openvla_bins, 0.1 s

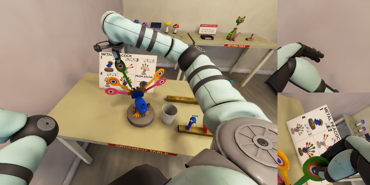R -99 -147 534, 12 71 70, -30 -65 70, 1, tips 13 31 104, 17 45 105, 4 45 106. L -590 9 104, -69 -33 64, 67 -62 41, 81, tips 13 10 103, 18 -89 104, 3 -89 105. Base. Head -28 43. Camera 649, 0 -73 -68

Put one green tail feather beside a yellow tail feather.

127 128 130 128 128 123 0 128 128 128 128 128 128 128 128 128 128 128 128 128 128 128 255 128 128 128 128 128 128 128 128 128 128 128 128 128 128
